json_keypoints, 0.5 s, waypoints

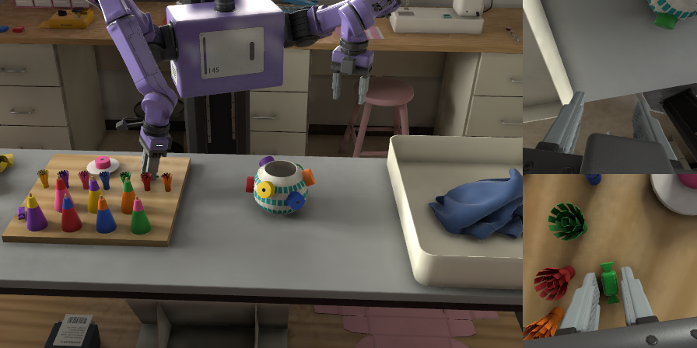R 405 -312 41, 3 -23 -97, -99 -14 0, 28. L 527 208 256, 0 0 -100, -66 -75 0, 58. Base. Camera 1866 -440 940, -81 25 -53, 29 96 0
{"right": {"points": [401.6, -284.8, 157.6, 428.7, -309.1, 40.7, 381.4, -315.8, 40.9]}, "left": {"points": [527.3, 208.2, 376.4, 501.4, 178.6, 256.5, 553.1, 237.0, 256.3]}, "base": [0.0, 0.0, 0.000]}

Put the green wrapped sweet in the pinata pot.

{"right": {"points": [401.6, -286.2, 154.2, 421.8, -311.5, 37.5, 389.3, -316.1, 37.5]}, "left": {"points": [527.0, 208.5, 376.3, 501.1, 178.8, 256.5, 552.8, 237.2, 256.2]}}
